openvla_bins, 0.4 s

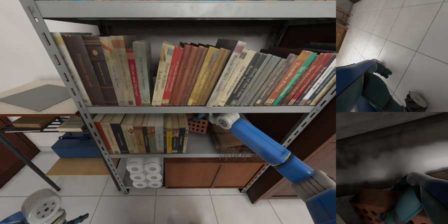R 142 28 682, -76 34 56, 33 -54 78, 45, tips 13 13 125, 19 74 125, 3 74 125. L -346 476 429, 30 58 76, 14 -81 57, 96, tips 15 12 123, 21 -106 124, 4 -106 125. Base. Head 0 34. Camera 997, 0 -82 -57

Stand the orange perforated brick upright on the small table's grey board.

135 140 112 129 174 160 81 128 128 128 128 128 128 128 128 128 128 128 128 128 128 128 255 128 128 128 128 128 128 128 128 128 128 128 128 128 128
